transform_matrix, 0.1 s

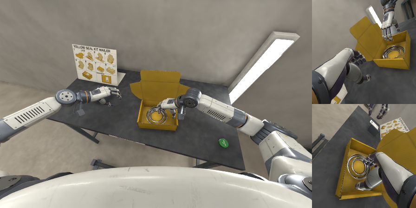R 458 -62 126, 0 -1 -100, 42 91 0, 76, tips 15 0 125, 21 93 126, 3 91 126, -13 93 121, -27 91 108. L 503 241 202, 25 -35 -91, -52 74 -43, 46, tips 15 -16 125, 21 -77 125, 4 -77 125, -13 -78 121, -27 -80 109. Base. Head 0 54. Camera 124 1 687, 59 0 -81, 0 -100 0
right matrix: -0.906 0.423 0.002 0.458 0.423 0.906 -0.006 -0.062 -0.005 -0.004 -1.000 0.126; gripper: 0.076; thumb: 0.015 0.000 0.125; index: 0.021 0.093 0.126; middle: 0.003 0.091 0.126; ring: -0.013 0.093 0.121; little: -0.027 0.091 0.108
left matrix: -0.817 -0.523 0.245 0.503 -0.577 0.739 -0.347 0.241 0.000 -0.425 -0.905 0.202; gripper: 0.046; thumb: 0.015 -0.016 0.125; index: 0.021 -0.077 0.125; middle: 0.004 -0.077 0.125; ring: -0.013 -0.078 0.121; little: -0.027 -0.080 0.109
base: 0.000 0.000 0.000
head: 0.001 0.938

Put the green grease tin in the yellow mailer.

right matrix: -0.902 0.433 -0.007 0.420 0.433 0.902 -0.004 -0.102 0.005 -0.007 -1.000 0.133; gripper: 0.078; thumb: 0.015 -0.001 0.124; middle: 0.004 0.093 0.125; ring: -0.013 0.094 0.121; little: -0.028 0.095 0.107
left matrix: -0.817 -0.522 0.245 0.502 -0.577 0.740 -0.346 0.240 -0.001 -0.424 -0.906 0.202
head: 0.003 0.937
